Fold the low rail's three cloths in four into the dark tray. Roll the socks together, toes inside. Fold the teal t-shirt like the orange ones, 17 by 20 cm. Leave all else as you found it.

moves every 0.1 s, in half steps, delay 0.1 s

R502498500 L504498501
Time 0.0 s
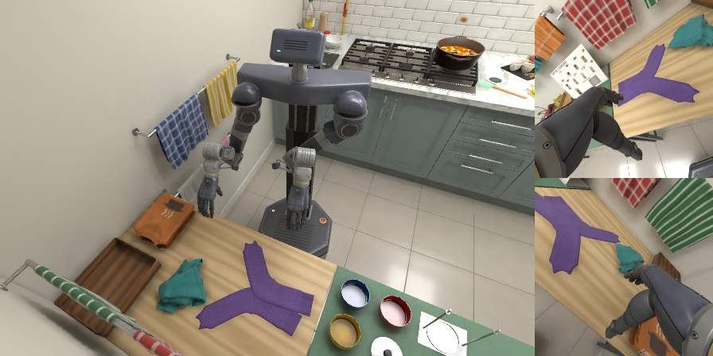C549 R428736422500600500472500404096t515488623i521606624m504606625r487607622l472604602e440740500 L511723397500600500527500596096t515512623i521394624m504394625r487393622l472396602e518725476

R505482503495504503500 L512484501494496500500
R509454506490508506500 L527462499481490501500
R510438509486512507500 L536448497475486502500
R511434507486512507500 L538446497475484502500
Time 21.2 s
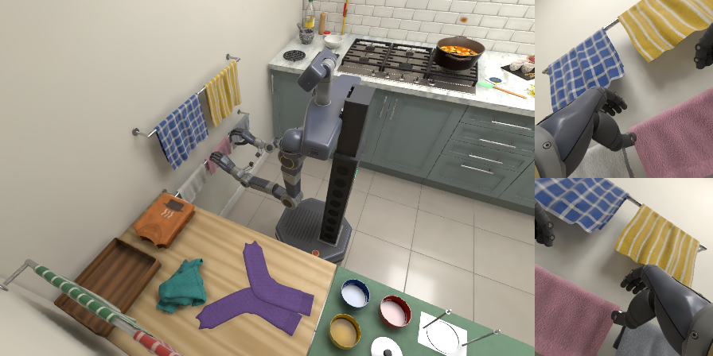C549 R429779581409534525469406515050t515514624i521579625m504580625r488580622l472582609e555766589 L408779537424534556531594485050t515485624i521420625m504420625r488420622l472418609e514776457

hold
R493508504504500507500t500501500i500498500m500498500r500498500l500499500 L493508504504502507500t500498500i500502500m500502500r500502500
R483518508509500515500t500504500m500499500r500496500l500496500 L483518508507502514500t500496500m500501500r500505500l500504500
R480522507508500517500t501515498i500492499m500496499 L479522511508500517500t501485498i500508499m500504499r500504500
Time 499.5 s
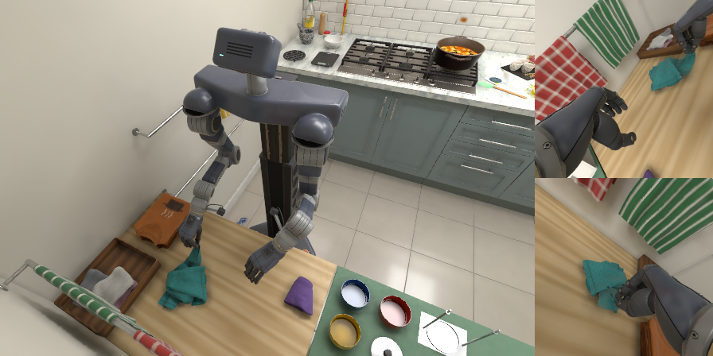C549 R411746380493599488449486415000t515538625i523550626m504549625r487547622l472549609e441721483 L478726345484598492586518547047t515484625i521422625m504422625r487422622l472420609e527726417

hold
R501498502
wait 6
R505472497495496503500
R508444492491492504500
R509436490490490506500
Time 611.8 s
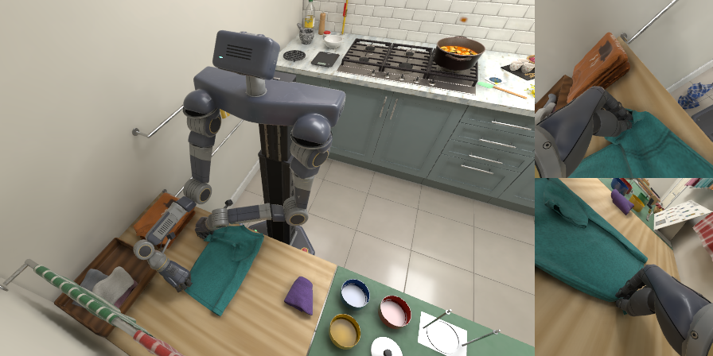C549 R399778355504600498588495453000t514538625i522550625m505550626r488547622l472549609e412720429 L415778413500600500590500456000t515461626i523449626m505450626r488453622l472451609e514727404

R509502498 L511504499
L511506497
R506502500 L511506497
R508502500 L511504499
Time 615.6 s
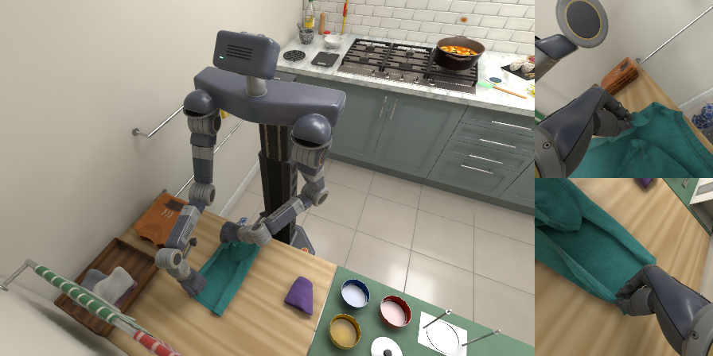C549 R410771350464591519581541457000t514539625i523550625m505550626r488547622l472549609e418718423 L442764399471595514585533458000t515461626i523449626m505450626r488453622l472451609e536727427

R511502497504500509500 L526506488503500505500
R511502497504500509500 L521508491504500507500
R509504498504500507500 L518512492504500507500
R507504498504500507500 L516514494503500505500
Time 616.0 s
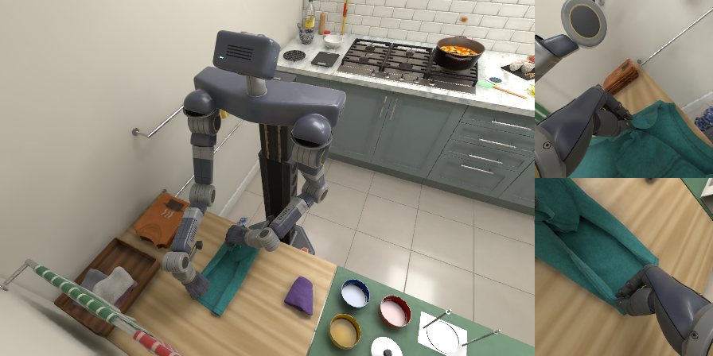C549 R412772349457588522577548459000t514539625i523550625m505550626r488547622l472549609e419717421 L448765396466592517583538459000t515461626i523449626m505450626r488453622l472451609e536726430

R509504498504500507500 L516514494503500505500
R509504498504500509500 L516514494502500507500
R506504500504500509500 L517514492502500507500
R506504500502500507500 L517514492503500505500
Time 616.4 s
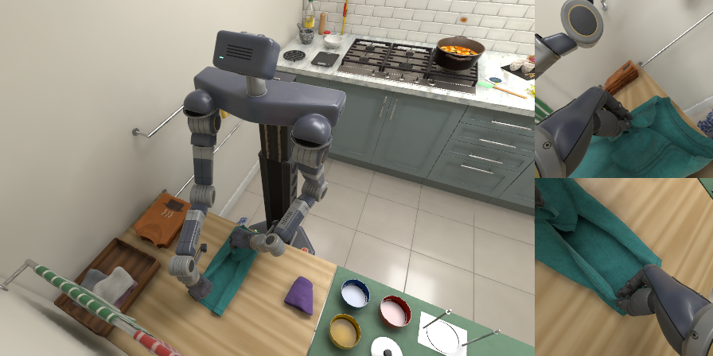C549 R413773349452584525574554461000t514539625i523550625m505550626r488547622l472549609e420716419 L451768394461590519581543460000t515461626i523449626m505450626r488453622l472451609e536726431

R507504498502500507500 L514512493503500505500
R506502500 L509506498
hold
hold
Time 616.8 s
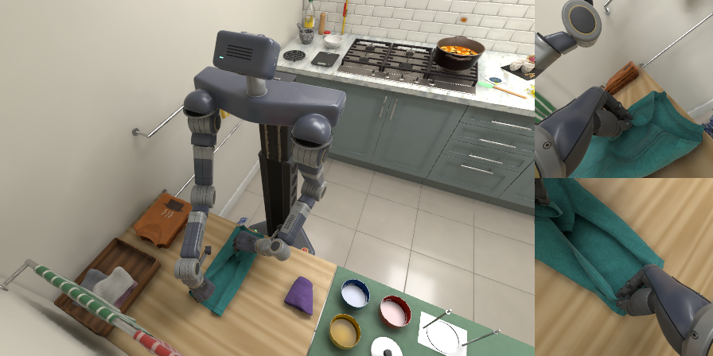C549 R414774348448581527572559462000t514539625i523550625m505550626r488547622l472549609e421715417 L454771393458588521579547461000t515461626i523449626m505450626r488453622l472451609e535726431

hold
R500498502500500498500t504528487i497486493m500493496r500501500l500502501 Lt503470487i497515493m500506496r499498500l500498500
R500498500499500496500t502513494i498500499m499502498r500508500l499508501 L498498501499500498500t502487494i498500499m500496498r499489501l499492501
R500498500497502495500t501494499i499511500m499511500r499520502l499514501 Lt501508499i500488500m500487500r500485501l499482501
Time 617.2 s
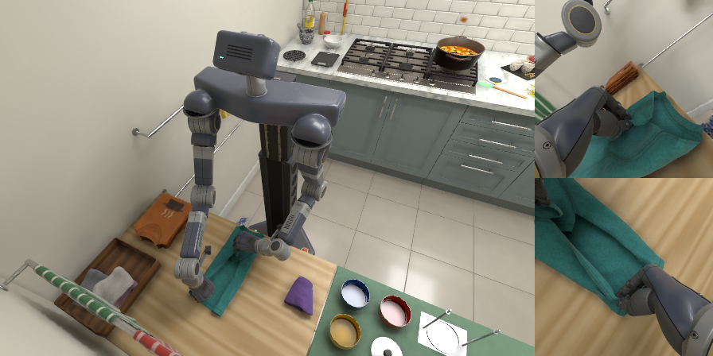C549 R414773348449582527572558462000t514540625i521551626m505551626r488548622l472550609e421715417 L454771393459589521580546461000t513460625i518448626m504449626r487452622l472450609e535726431

R501498502497502495500t501487500i500514500m500511500r500514500l500515500 L497498503499500498500t502516499i503485500m500489499r500484500l500483500
R501496502497500495500t501484501i500514499m500514500l501509499 Lt501519500i501483499m500485500r501491499
R502496500t500491501i500508500m500508500r501504499l501507499 L499498504499500498500t500510500i501492499m500492500r500492499l501493499
R502498500497500495500i500502500m500504500 L499498504r500495500
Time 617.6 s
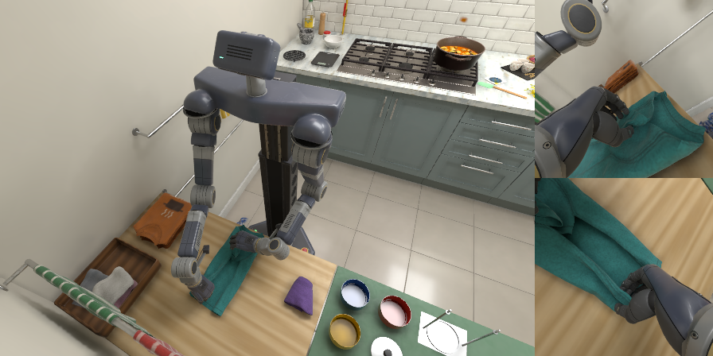C549 R415773348452584526574554460024t515527624i521566625m504565625r487564622l472565609e421715418 L453770393460590520580544461028t515475624i521431625m504433625r488435621l472432610e535726431

R502498500497500495500r500503500 L497498503499500498500i500501500
R500496500497500495500t500501500 Lt500499500
R500496500497500495500 L500498502497500497500
R504498501494500490500 L504498499496500493500
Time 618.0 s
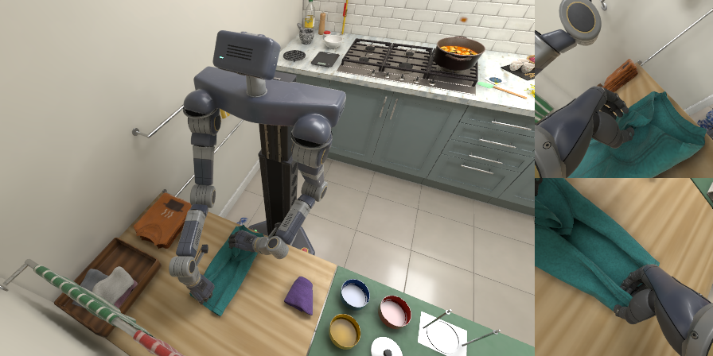C549 R415773347455586524576551459026t515526625i521567626m504567625r488567622l472569609e420716419 L453770393462590519581543460030t515476624i521431625m504431625r487431622l472428609e535726431

R509500498492500483500 L511498497493500488500
R509500498490500483500 L514498495491500485500
R509500498490502483500 L516498496494500484500
R509500498490500481500 L516498496494500484500
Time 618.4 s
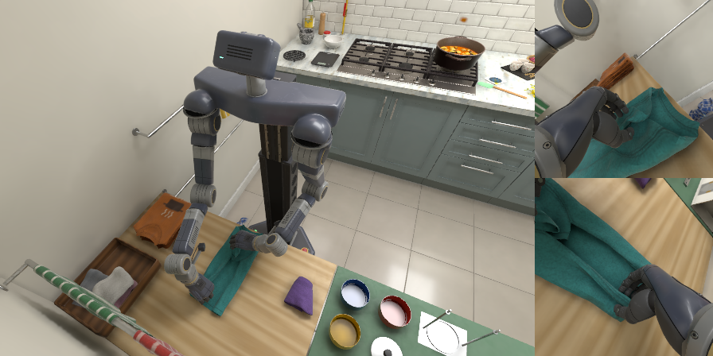C549 R417773347465592519581539456025t515527625i521567626m504567625r488567622l472569609e420717421 L455770392471595514585533458029t515475624i521431625m504431625r487431622l472428609e536726431

R509500496490500481500 L514500493491500485500
R509500496490500483500 L514500495491502485500
R509500498490500483500 L514498495493500486500
R509500498493500486500 L514498493493500488500
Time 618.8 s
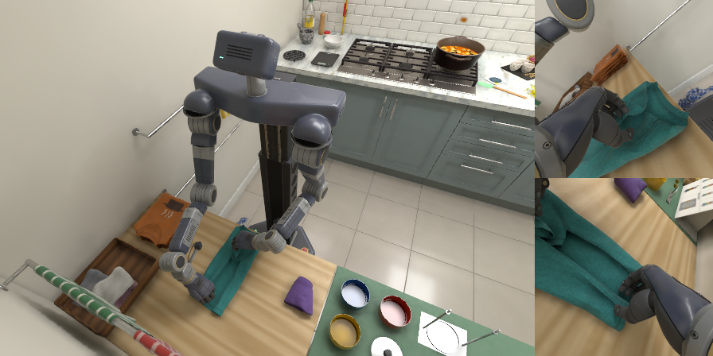C549 R419774345479597512585524454025t515527625i521567626m504567625r488567622l472569609e420718423 L459770390482598509588520456029t515475624i521431625m504431625r487431622l472428609e536726431

R511500499494500490500 L514500493495500488500
R509500498494500490500 L514500493495500488500
R509500498496500491500 L516500496494500490500
R509498496496500493500 L516498496494500490500
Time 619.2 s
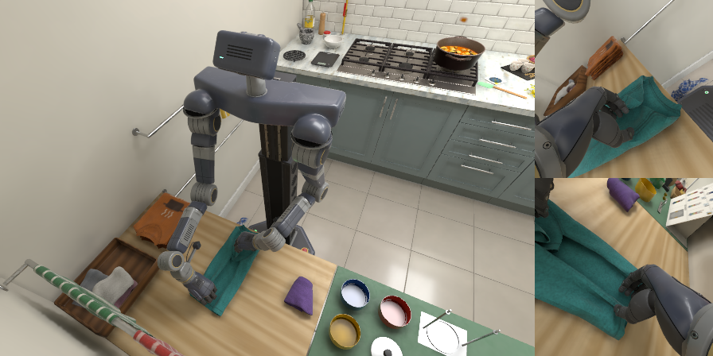C549 R422774344487599507587515453025t515527625i521567626m504567625r488567622l472569609e420719424 L462770388491599505589510456029t515475624i521431625m504431625r487431622l472428609e536726430

R509498496494500492500 L514498493494500490500
R511500499494500490500 L514500493494500490500
R508498500496500491500 L516500496496500491500
R506486501498504493500 L516490496498496493500
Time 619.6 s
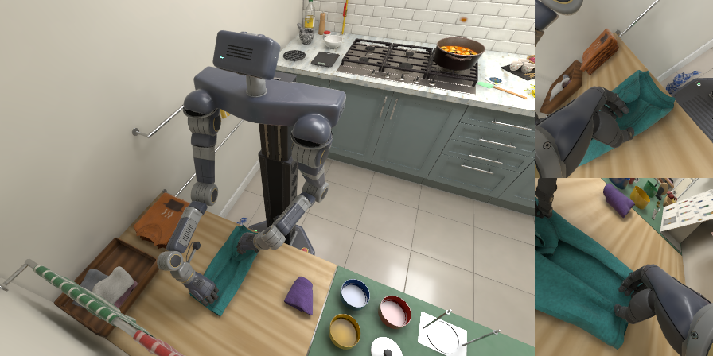C549 R424774343494600504588507453025t515527625i521567626m504567625r488567622l472569609e420719424 L466770387498600501590502456029t515475624i521431625m504431625r487431622l472428609e536726430

R500474506497506497500 L514482493499492498500
R500470508497506497500 L516480494500492500500
R501470511499506498500 L516478496500492500500
R500470508499508498500 L516478494500490500500
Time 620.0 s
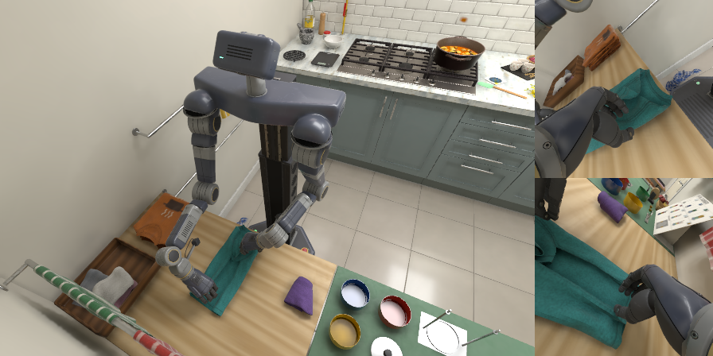C549 R424769344497600502586503449025t515527625i521567626m504567625r488567622l472569609e421720427 L470767385500600500592500460029t515475624i521431625m504431625r487431622l472428609e537726432

R500472508499508498500 L514478493500490500500
R500470508499506498500 L514478493500492500500
R498470510499508498500 L516478494500492500500
R485470525500512498500 L518478488500488500500
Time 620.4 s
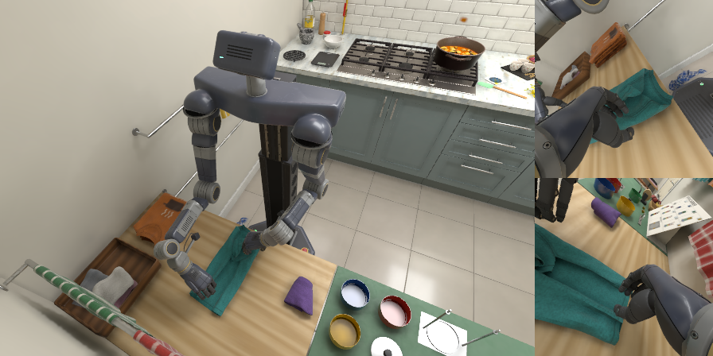C549 R424762345499600500583501444025t515527625i521567626m504567625r488567622l472569609e421722429 L473762383500600500594500467029t515475624i521431625m504431625r487431622l472428609e537725433

R473470541500518498500 L521478483500484500500
R467470547500520500500 L521478481500482500500
R465470547500520500500 L521476481500482500500
R465470547500520500500 L521476481500482500500
